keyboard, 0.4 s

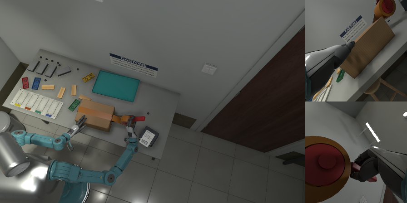R -11 1564 551, 31 -4 95, -44 -89 10, 17, tips 11 29 124, 22 58 124, 4 63 125. L -420 1712 508, 23 89 39, -43 45 -78, 30, tips 56 -104 74, 27 -143 97, 4 -154 102. Base. Camera 1758, 7 91 40, 100 -8 0

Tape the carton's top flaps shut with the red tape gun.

R> f3 i4 j16 x15 thumb 4 -1 0 index 0 3 2 L> x15
